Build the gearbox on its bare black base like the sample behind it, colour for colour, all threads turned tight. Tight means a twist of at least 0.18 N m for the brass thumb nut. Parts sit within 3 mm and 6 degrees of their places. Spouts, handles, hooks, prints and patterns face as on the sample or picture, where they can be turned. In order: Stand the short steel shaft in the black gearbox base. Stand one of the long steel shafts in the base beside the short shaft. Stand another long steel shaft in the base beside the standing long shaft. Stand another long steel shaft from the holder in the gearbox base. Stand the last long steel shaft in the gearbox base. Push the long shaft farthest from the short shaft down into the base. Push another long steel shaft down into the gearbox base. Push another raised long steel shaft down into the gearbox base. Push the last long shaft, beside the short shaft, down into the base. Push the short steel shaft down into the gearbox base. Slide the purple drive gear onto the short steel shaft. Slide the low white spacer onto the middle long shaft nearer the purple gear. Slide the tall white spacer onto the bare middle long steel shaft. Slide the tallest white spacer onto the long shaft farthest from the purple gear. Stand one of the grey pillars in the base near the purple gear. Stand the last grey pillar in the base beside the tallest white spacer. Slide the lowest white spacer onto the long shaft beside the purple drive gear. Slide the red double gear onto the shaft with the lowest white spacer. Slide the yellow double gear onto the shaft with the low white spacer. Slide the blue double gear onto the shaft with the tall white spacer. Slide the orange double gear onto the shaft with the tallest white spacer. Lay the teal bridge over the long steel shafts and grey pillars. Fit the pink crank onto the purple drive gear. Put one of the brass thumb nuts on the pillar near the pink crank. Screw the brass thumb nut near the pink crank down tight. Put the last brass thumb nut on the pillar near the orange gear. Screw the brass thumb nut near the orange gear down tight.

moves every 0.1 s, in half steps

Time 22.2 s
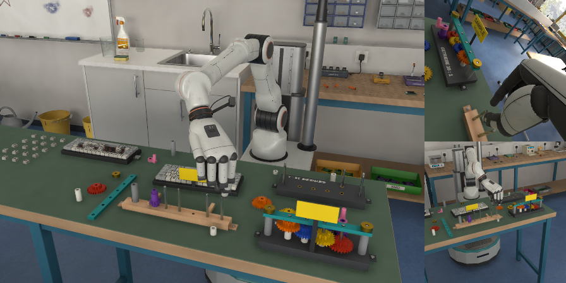C524 R506635469502600496539495408005t522547677i522586678m508562605r486557594l469555585e540563589

R504498503
hold
R503496501
hold
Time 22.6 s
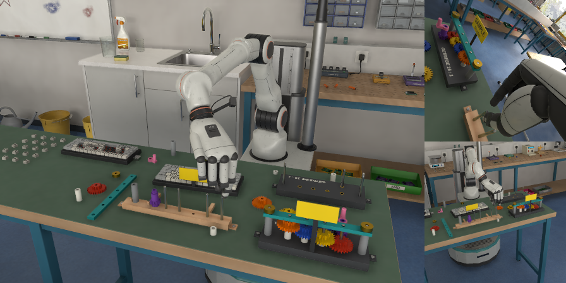C524 R507635469502600496539495408005t522547677i522586678m508562605r486557594l469555585e541563589

hold
R499518503
R499536503
R499538503
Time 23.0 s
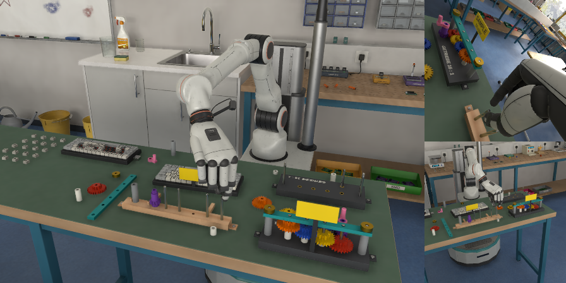C524 R507639469502600496539495408005t522547677i522586678m508562605r486557594l469555585e540563589

R501528502
R501514502
hold
hold
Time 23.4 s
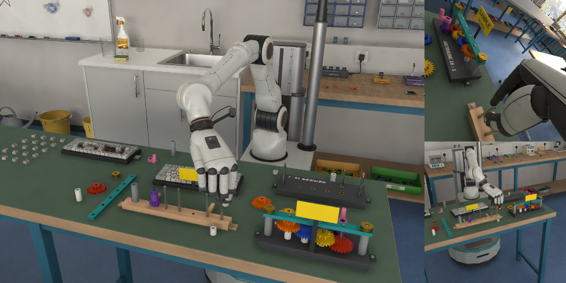C524 R507643469502600496539495408005t522547677i522586678m508562605r486557594l469555585e540563588

hold
Rt499504500i500497500
Rt500506500i501495500
Rt500506500i501495500
Rt500505500i500494500
